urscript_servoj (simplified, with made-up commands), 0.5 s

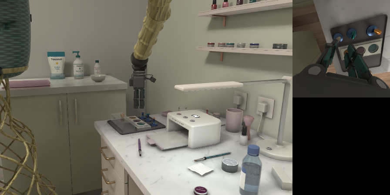R joints 93 21 53 100 86 54 110, 677 -6 85, 0 0 -100, -51 -86 0, 32. Torso joints 798. Camera 127 -1118 394, 46 86 -22, 88 -47 1
servoj([1.6257, 0.3630, 0.9200, 1.7406, 1.5070, 0.9384, 1.9188])
rq_move(183)
set_torso([0.798])

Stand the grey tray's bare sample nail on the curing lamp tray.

servoj([1.6054, 0.3340, 0.9480, 1.7019, 1.5165, 0.9610, 2.1407])
